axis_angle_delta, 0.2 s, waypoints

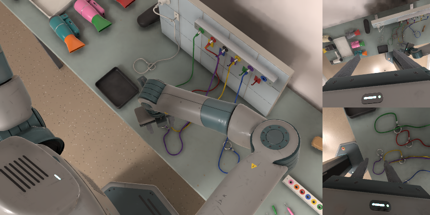R 393 139 71, 0 0 -100, 94 -33 0, 60. L 517 452 556, 0 0 -100, 0 -100 0, 128. Base. Camera 220 -206 1185, 18 33 -93, 77 -63 -7

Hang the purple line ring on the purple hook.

right position: 0.7 2.1 0.4; rotation: 0.52 -0.75 -0.42 0.1
left position: 0.0 0.1 0.0; rotation: -0.97 -0.04 0.23 0.1
base: 0.0 0.0 0.0
